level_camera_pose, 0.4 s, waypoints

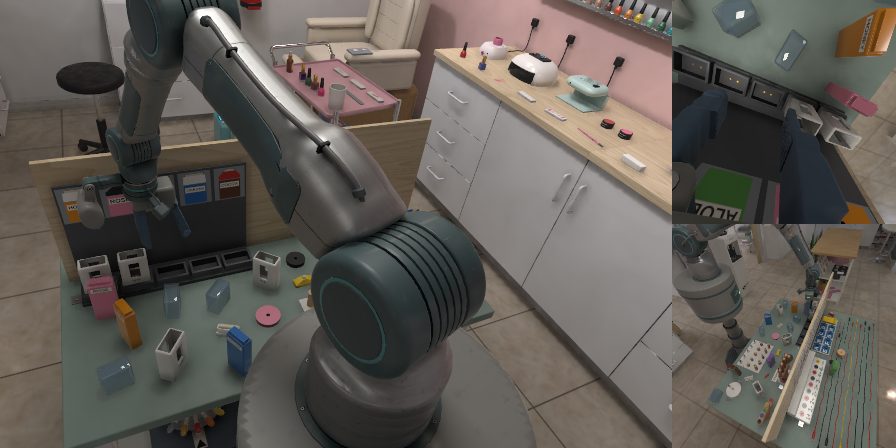R -327 723 778, -2 100 3, -87 0 -49, 66. Base. Camera 878, 7 63 77, 99 -12 0
R418681444498600503413500451066 B500500500

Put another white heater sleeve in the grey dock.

R451680451498600503422500438066
